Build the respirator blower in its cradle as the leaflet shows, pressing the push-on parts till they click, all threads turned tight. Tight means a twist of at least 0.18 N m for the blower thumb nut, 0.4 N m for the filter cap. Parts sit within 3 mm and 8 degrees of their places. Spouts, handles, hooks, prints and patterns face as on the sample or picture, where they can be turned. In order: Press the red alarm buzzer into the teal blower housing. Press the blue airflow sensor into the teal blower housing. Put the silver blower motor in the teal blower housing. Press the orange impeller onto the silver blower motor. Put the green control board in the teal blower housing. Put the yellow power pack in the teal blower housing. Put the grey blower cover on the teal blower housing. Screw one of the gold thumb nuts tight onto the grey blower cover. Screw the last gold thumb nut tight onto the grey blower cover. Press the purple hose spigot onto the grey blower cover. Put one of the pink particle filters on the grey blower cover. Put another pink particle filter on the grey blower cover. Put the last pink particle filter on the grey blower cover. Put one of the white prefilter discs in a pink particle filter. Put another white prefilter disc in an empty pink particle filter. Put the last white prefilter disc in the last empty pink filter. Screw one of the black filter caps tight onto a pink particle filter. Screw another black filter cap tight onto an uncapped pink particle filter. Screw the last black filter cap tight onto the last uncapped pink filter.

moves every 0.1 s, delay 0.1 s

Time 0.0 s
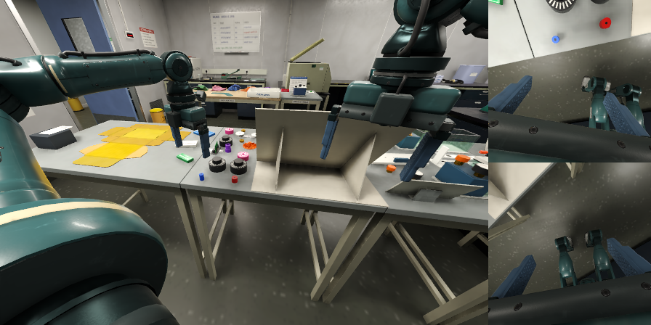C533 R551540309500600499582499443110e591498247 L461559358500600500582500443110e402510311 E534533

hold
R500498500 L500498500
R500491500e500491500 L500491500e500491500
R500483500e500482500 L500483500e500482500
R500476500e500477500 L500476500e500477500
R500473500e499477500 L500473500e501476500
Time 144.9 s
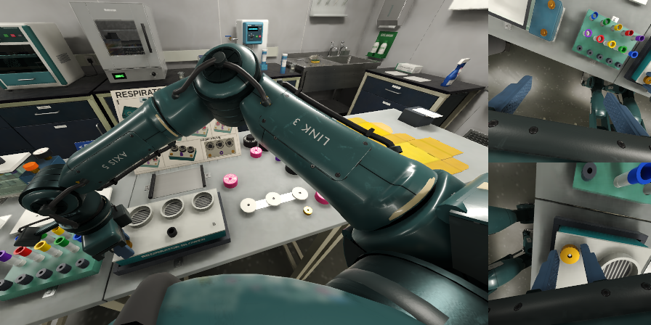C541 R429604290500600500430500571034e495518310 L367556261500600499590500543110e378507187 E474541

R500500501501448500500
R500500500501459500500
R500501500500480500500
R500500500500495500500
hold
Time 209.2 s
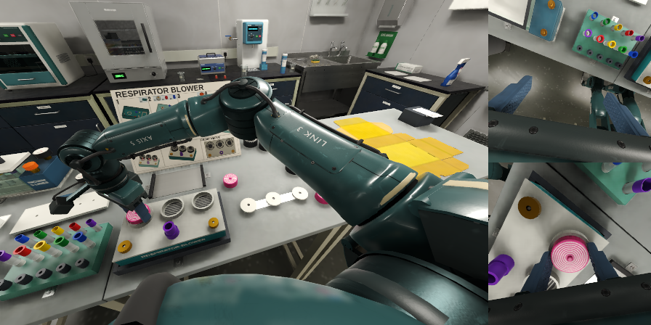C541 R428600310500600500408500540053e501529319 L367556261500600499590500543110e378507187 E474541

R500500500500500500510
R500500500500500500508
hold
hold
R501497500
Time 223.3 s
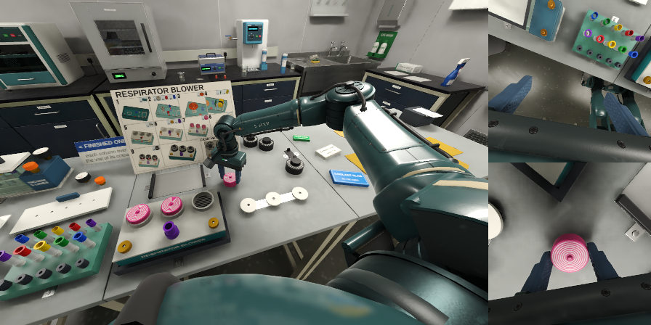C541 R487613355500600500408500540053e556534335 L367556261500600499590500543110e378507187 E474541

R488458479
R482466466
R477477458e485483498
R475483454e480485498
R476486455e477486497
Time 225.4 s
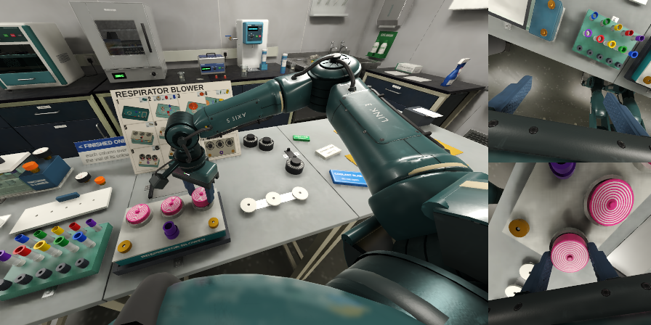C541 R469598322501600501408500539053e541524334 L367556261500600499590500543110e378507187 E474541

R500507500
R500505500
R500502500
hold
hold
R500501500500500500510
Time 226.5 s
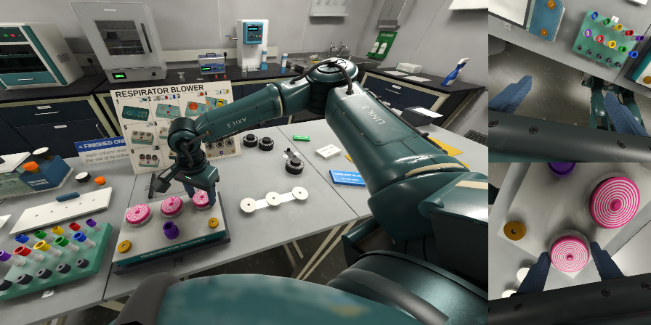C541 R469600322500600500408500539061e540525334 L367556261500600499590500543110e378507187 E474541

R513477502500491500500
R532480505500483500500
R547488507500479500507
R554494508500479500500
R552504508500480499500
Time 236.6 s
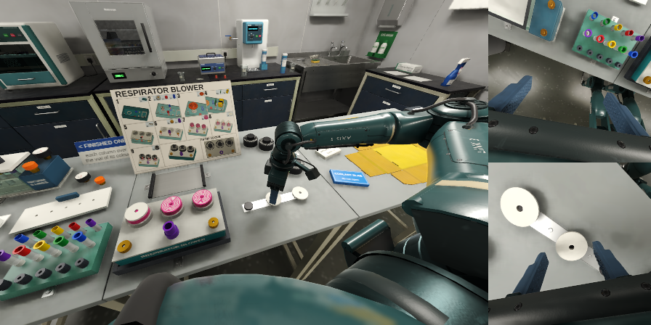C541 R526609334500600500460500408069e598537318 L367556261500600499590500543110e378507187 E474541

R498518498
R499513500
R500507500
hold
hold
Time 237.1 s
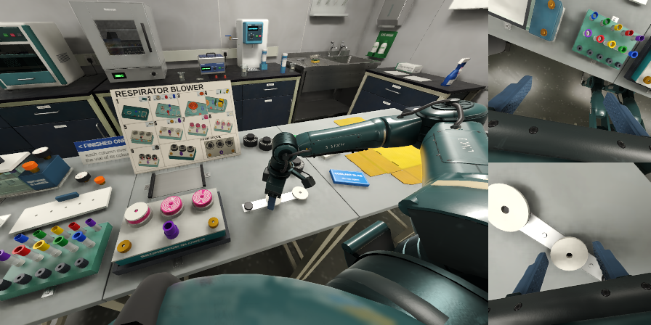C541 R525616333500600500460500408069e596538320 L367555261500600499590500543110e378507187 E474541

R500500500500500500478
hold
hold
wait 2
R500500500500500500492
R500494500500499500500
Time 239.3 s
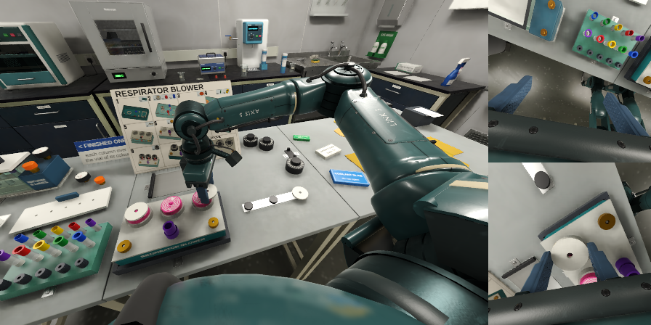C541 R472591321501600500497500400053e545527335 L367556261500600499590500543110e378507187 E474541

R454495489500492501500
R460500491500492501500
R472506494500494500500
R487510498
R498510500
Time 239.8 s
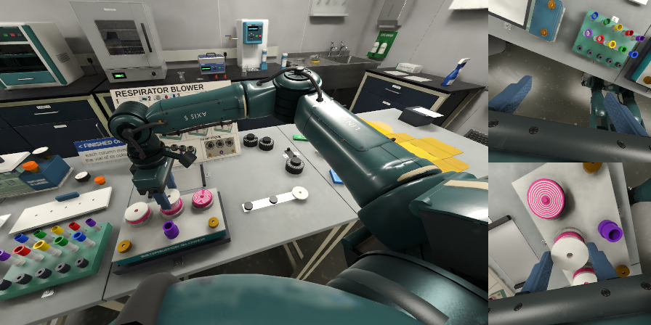C541 R449591316501600500512499401053e522528330 L367556261500600499590500543110e379507187 E474541

R501508501
hold
R500501500
hold
hold
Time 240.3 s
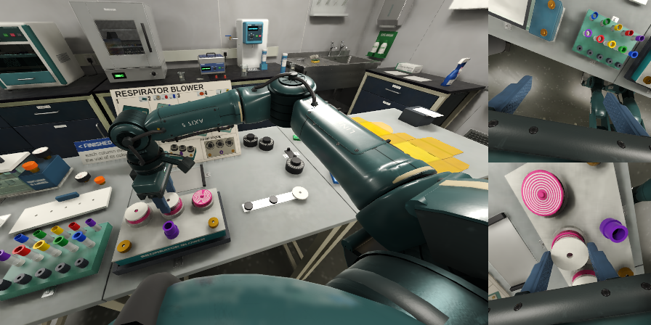C541 R449593316500600500512500401053e522530331 L367556261500600499590500543110e378507187 E474541

hold
R500503501
R501506501
R501507501
R500506500
R500506500e500500500
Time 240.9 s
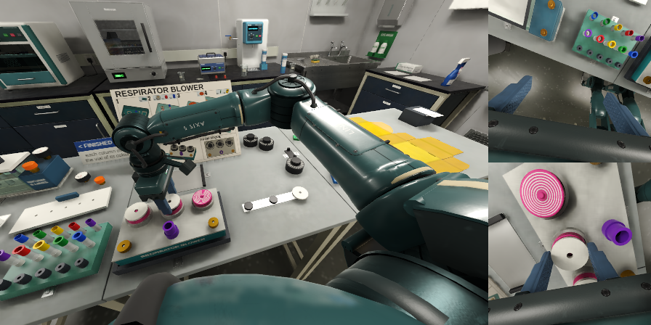C541 R449596316500600500512500401053e522531331 L367556261500600499590500543110e378507187 E474541

R500506500e500500500
Re500500500
hold
hold
R500502500500500500510
R500502500500500500508
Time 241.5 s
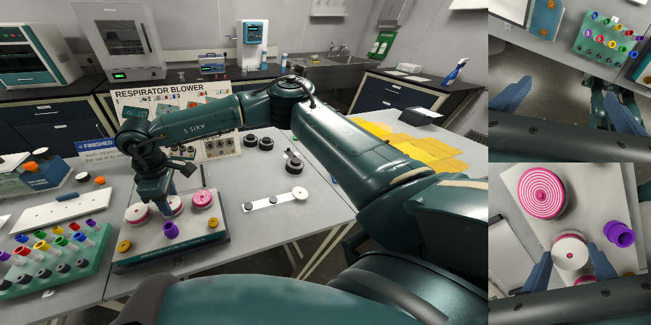C541 R449597317500600500512500401054e522531331 L367556261500600499590500543110e378507187 E474541

hold
hold
R503495500500499500500
R509488502500498500500
R523486506500496500507
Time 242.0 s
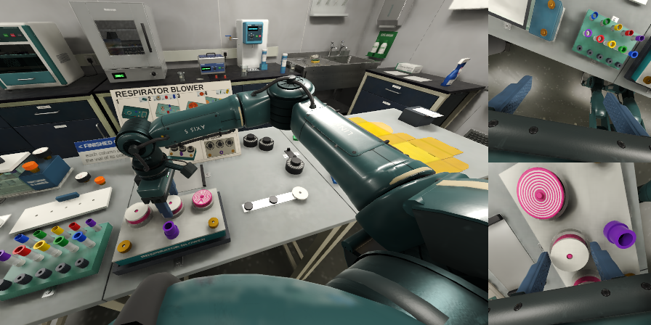C541 R450596317500600500513500401061e524530331 L367556261500600499590500543110e378507187 E474541

R540492509500493500500
R551498512500492500500
R554501513500492500500
R554501513500492500500
R555501513500492499500
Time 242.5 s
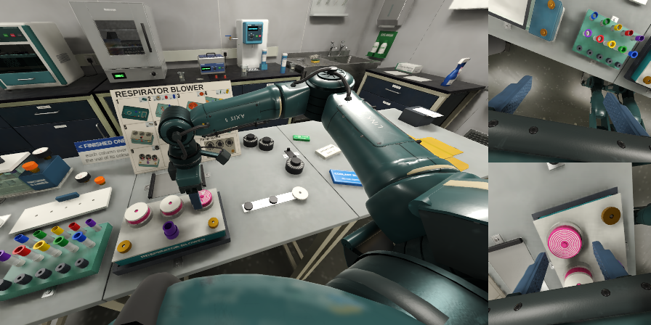C541 R470593321500600500524500403068e544529335 L367556261500600499590500543110e378507187 E474541

R555501513500493499500e556499494
R554501513500493499500e556500490
R554500513500492500500e555504485
R555501513500492499500e554505481
R555501513500492499500
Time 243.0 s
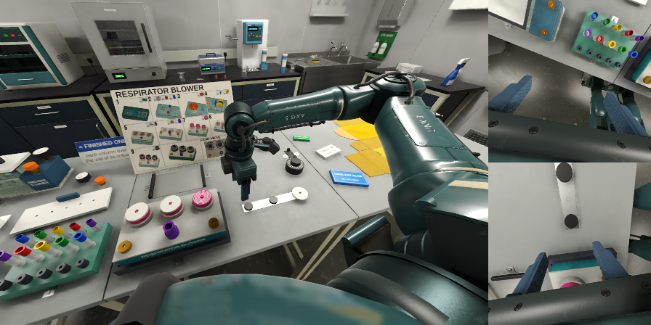C541 R503594329499600500539500408068e581530329 L367556261500600500590500543110e378507187 E474541

R554501512500492500500
R554501512500493500500
R554501513500493499500
R554503513500492499500
R553508513500491499500
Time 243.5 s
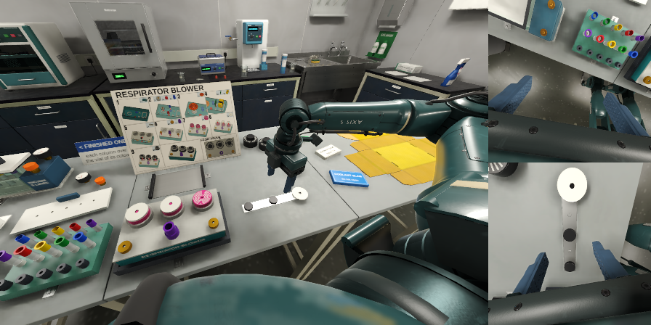C541 R532595335499600500552500415068e606536311 L367556261500600499590500543110e378507187 E474541

R545517511500493499500
R532530508500496499500
R519532505
R508523502501499500500
R502512500
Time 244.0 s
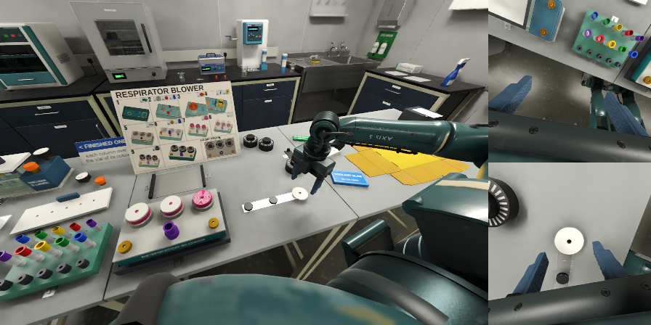C541 R550607339500600500559500419068e614540301 L367556261500600499590500543110e378507187 E474541

R500505500500500500500
hold
hold
hold
R498509499
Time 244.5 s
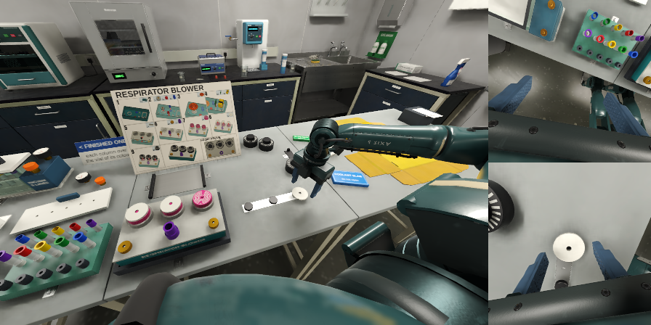C541 R550609340500600500559500420068e613540301 L367556261500600499590500543110e378507187 E474541

R497518499
R498519499
R499513500
R499507500
R500502500
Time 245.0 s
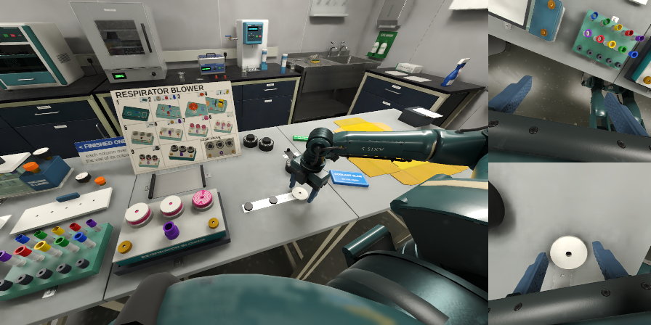C541 R550616339500600500559500420068e612541303 L367556261500600499590500543110e378507187 E474541

hold
R500500500500500500479
hold
hold
hold
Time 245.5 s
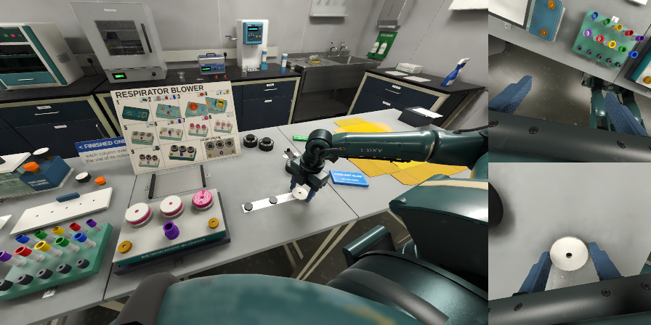C541 R549617339500600500559500420054e612541303 L367556261500600499590500543110e378507187 E474541

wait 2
R500498500500500500491
R497489499500499500500
R490480497500498500500
R473478494500494500500
R457481491500491500500e476491529 Le501500500
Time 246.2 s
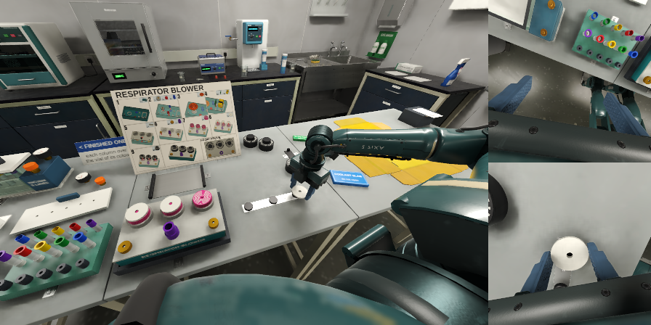C541 R548612339500600500561500420053e612540303 L367556261500600499590500543110e378507187 E474541

R448484489500490500500
R447484489500490500500
R447485488500490500500
R448486488500491500500
R448486488499491500500e454487527
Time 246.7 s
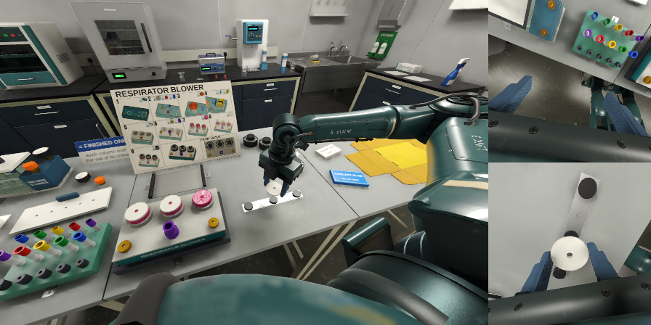C541 R519602333501600501575500434053e589534324 L367556261500600499590500543110e379506187 E474541

R447485489499491501500
R447484489500490501500
R447485488500490500500
R447485488500491500500
R448486489500491501500
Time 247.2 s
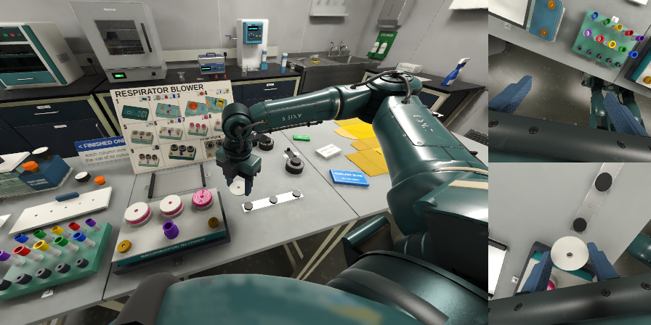C541 R490593327501600500585499448053e561528334 L367555261500600499590500543110e379506187 E474541

R451489489500490501500
R457494490500491501500e457495500
R474503494500494500500
R490511499
R499512500
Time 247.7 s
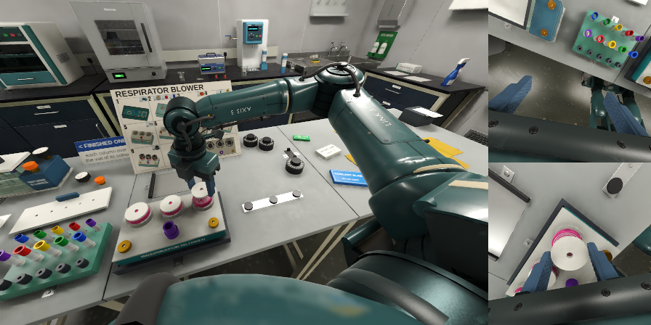C541 R470590322501600500592499460053e544527335 L367556261500600499590500543110e379506187 E474541

R500507501
hold
hold
hold
R501503500
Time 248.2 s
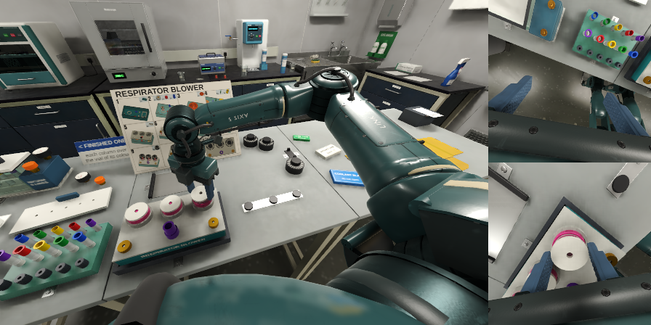C541 R470594322500600500592499461053e543529335 L367556261500600499590500543110e379506187 E474541

R500506500
R500507500
R500505500
R500505500
R500506500
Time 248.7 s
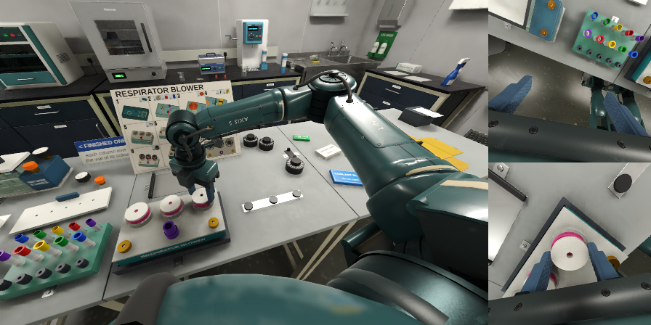C541 R470596322500600500592500461053e543530335 L367556261500600499590500543110e379506187 E474541

hold
R500503500
hold
hold
R500500500
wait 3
R500500500500500500510
R500500500500500500508
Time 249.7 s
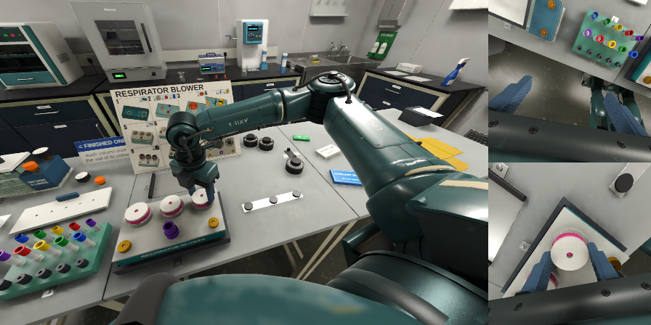C541 R470597322500600500592499461055e542530335 L367556261500600499590500543110e379506187 E474541

hold
hold
R501497501
R505490503500498500500
R514485508500496500490
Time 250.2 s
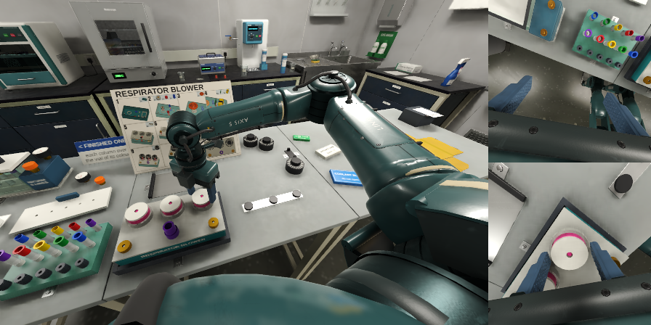C541 R471595323501600500592499462061e544530335 L367556261500600499590500543110e379506187 E474541

R528489518500494501500
R540495525500492500500
R545499528500492500500
R545500529500492500500
R545500528500493499500e542502491
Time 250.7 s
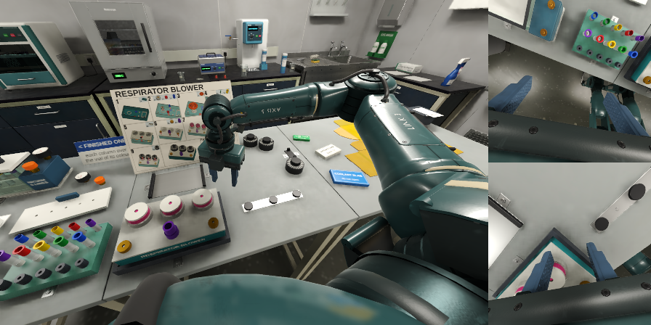C541 R490592335499600500597500474051e565530334 L367556261500600499590500543110e379506187 E474541

R545500528501493499500e541499488
R545500528501492500500
R545500528500492500500
R545500529500492499500
R545500529500492499500
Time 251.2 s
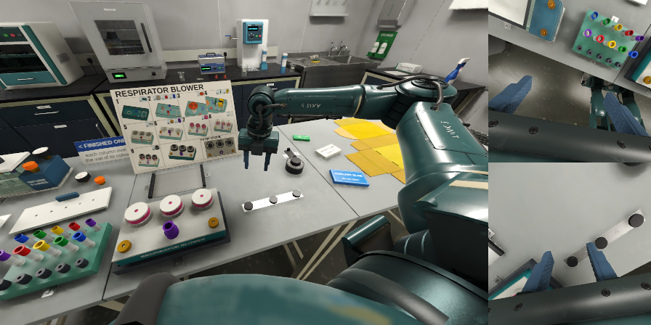C541 R515592350500600500599500488051e586532326 L367556261500600499590500543110e379506187 E474541

R545500528500493500500
R545500528500493500500
R545500528501492499500
R544501528501492499500e516501488
R544502528500492500500e512499490
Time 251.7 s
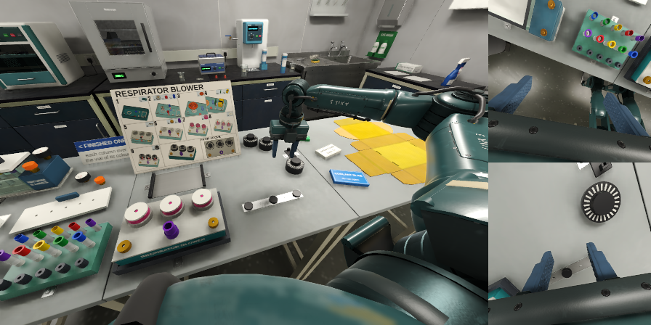C541 R539593366500600500600500503051e598535318 L367556261500600500590500543110e379507187 E474541

R540507526500493500500
R531519520500494499500
R521526513501496499500
R510522506
R503513502
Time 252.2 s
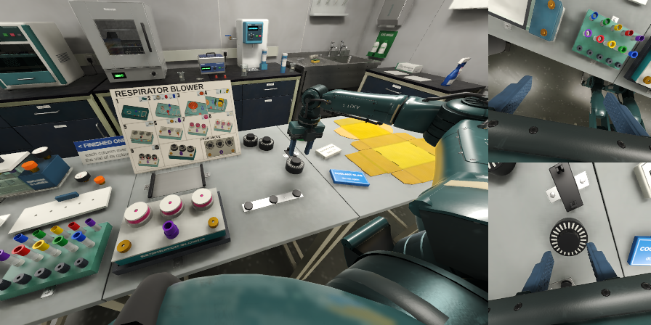C541 R554601375500600500599500512051e600536316 L367555261500600499590500543110e379506187 E474541

hold
R499501500
hold
hold
R498509500
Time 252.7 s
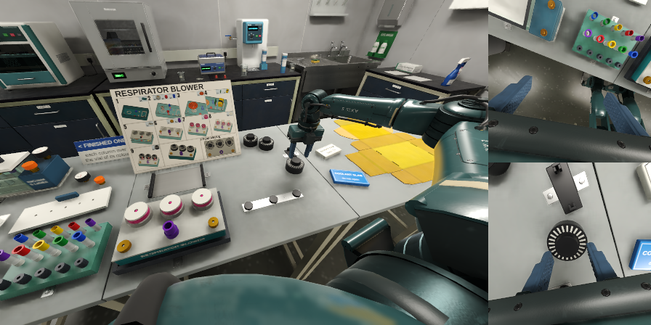C541 R554602375500600500599500511051e600537317 L367555261500600499590500543110e379506187 E474541

R496518500
R498519500
R499514500
hold
R500502500
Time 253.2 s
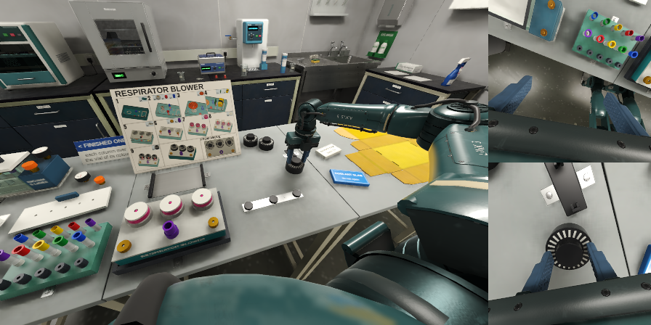C541 R553610375500600500599500511051e599538318 L367555261500600499590500543110e379506187 E474541

hold
R500500500500500500478
hold
hold
hold
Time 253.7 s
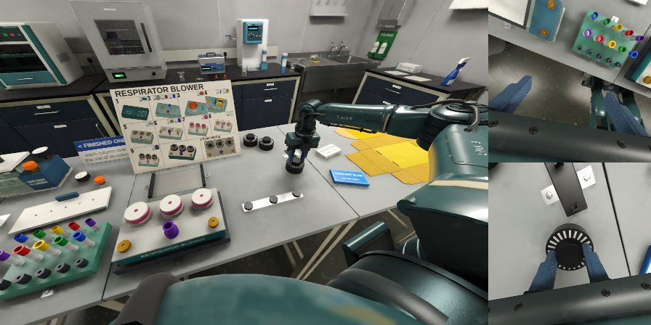C541 R553610375500600500599500511038e599539318 L367555261500600499590500543110e379506187 E474541

hold
hold
R500493500500499500490
R500482500500498500500
R497467498500496500500
R492455495499492500500
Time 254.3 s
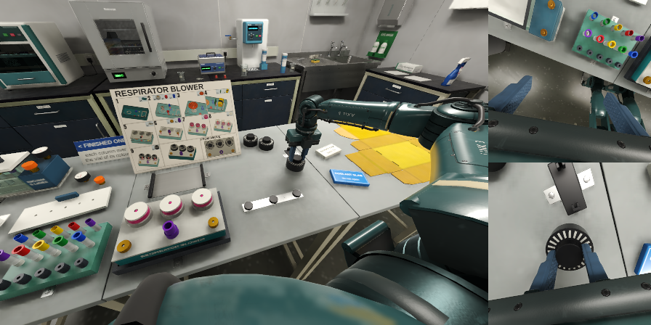C541 R553605375500600500599500514037e599538317 L367555261500600499590500543110e379506187 E474541

R484451491499489500500
R474455487500487500500
R465464481500486500500e490486507
R458476477500487500500e484486511
R453487475500488500500
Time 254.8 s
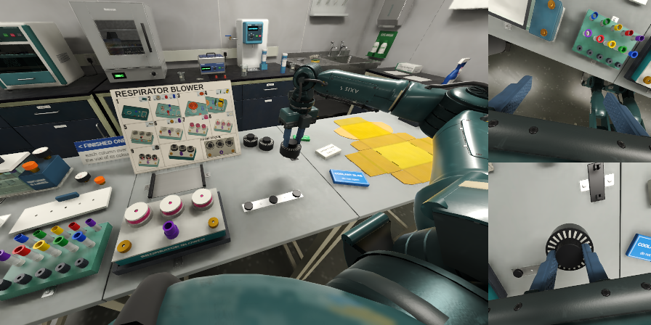C541 R537582366500600500593500537037e596531320 L367556261500600499590500543110e379506187 E474541

R451495475500490500500
R450498474499490500500
R450500473499490500500
R450500474500490500500
R450500474500490501500e466492514
